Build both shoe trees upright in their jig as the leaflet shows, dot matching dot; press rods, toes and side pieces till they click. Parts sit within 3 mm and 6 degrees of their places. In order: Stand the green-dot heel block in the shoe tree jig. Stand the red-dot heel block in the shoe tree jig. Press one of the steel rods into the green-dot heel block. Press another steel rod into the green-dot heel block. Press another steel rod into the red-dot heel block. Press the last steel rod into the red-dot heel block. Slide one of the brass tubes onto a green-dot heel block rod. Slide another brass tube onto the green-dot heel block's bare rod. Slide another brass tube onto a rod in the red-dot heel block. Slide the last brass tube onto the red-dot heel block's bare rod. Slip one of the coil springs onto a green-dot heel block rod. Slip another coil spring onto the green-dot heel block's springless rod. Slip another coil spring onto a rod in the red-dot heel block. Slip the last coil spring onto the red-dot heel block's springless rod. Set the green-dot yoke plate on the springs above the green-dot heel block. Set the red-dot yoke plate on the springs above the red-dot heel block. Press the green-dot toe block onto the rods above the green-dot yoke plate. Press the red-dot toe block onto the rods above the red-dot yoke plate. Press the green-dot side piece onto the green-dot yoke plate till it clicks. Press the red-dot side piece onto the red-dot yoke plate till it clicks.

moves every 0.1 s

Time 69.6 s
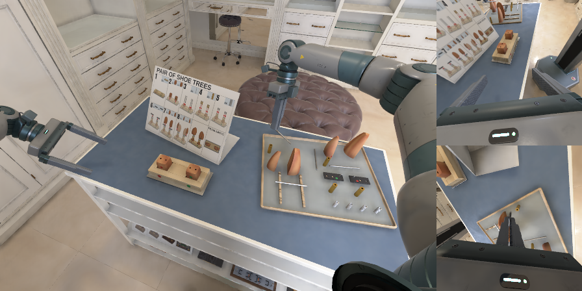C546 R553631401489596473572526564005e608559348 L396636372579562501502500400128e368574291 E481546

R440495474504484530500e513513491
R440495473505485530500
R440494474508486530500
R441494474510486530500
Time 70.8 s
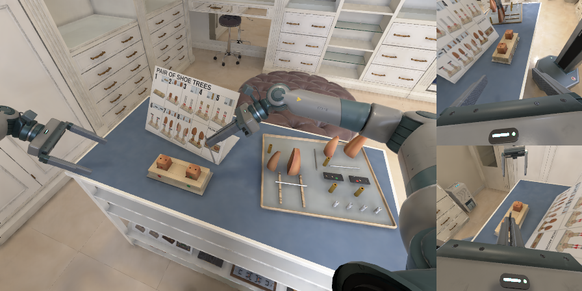C546 R490624375417554485496520598005e616582337 L396636372579562501502500400128e368574292 E481546

R458497481515496521500e488537493
R467500485511497517500
R479503490508498511500
R486505493505499507500
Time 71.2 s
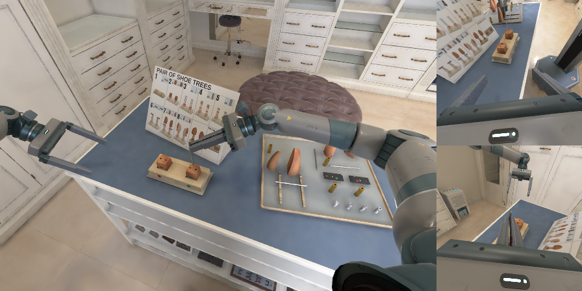C546 R477624370408537488489503599005e613593335 L397636372579562501502500400128e368574292 E481546

R493505496
R497503497501500502500
hold
hold
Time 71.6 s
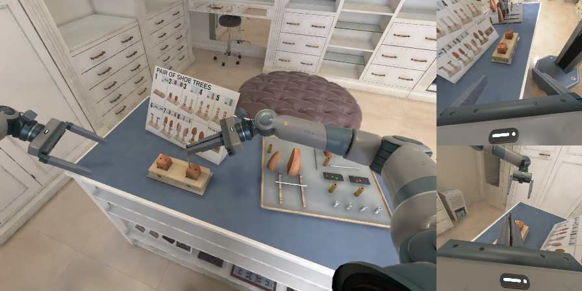C546 R475625369406534489488500599005e612596334 L396636372579562501502500400128e368574292 E481546

hold
hold
R500502500
R501504500501500499500
R501505500
